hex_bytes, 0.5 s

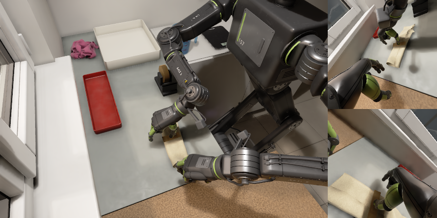R -4 713 459, -10 99 -2, -96 -10 -26, 41, tips 15 9 124, 15 85 125, 6 44 74, -10 40 66, -21 39 59. L 106 680 297, 0 100 0, 90 1 -43, 62, tips 15 -8 124, 24 -85 126, 6 -85 125, -10 -40 66, -21 -39 59. Base. Camera 743, 1 77 64, 100 -1 0

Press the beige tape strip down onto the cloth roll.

7F289279680080080092C8008008008008008008008008008008008008008008008008008008008008005A0800800800800800800800800800800800800800800800800800800
